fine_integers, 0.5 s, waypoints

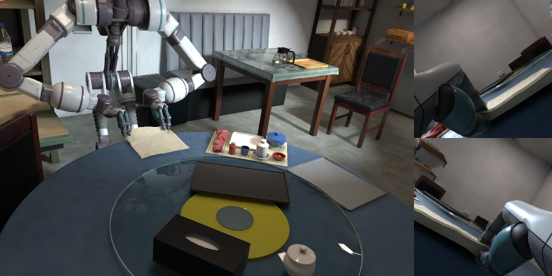R 511 -104 24, 71 8 -70, 70 7 71, 0, tips 22 50 152, 30 70 154, 6 68 153. L 501 103 27, 71 2 -70, -70 -3 -71, 0, tips 20 -46 154, 27 -64 155, 6 -61 155. Base. Camera 2048 -608 794, -76 48 -43, 49 86 9
51123,-10431,2420,16793,18572,7834,0,2216,5026,15183,2956,7025,15420,633,6793,15280,50144,10303,2671,-17824,17233,-7261,0,1962,-4555,15441,2704,-6365,15498,592,-6094,15476,0,0,0

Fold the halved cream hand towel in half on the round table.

51745,-10511,4150,17130,18820,7336,0,2347,6656,14566,2930,5790,14981,576,6538,15192,50759,10514,4451,-18235,17377,-6815,43,2336,-7322,14480,2834,-4667,14851,660,-5336,15105,8,15,1
